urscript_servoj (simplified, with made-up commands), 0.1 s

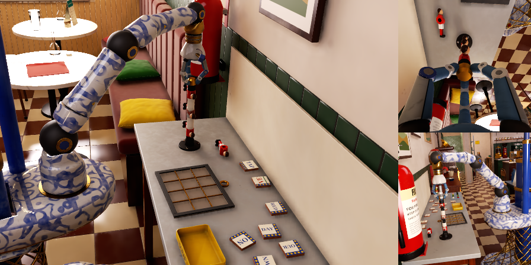R joints -4 36 21 51 -12 94 -121, 587 131 284, 0 1 -100, -78 63 1, 24, tips 0 -20 146, 17 11 145, -18 10 146. Torso joints 422. Base. Camera -140 -1165 841, 45 76 -46, 87 -49 4
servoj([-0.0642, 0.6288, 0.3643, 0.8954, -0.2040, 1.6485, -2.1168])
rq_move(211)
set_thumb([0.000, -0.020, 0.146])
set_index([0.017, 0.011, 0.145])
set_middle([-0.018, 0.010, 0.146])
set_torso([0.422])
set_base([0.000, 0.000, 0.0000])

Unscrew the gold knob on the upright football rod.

servoj([-0.0216, 0.6357, 0.4519, 0.8993, -0.2569, 1.6479, -2.5641])
rq_move(237)
set_thumb([0.000, -0.006, 0.138])
set_index([0.000, -0.001, 0.135])
set_middle([0.000, -0.002, 0.135])
set_base([0.000, 0.000, 0.0001])
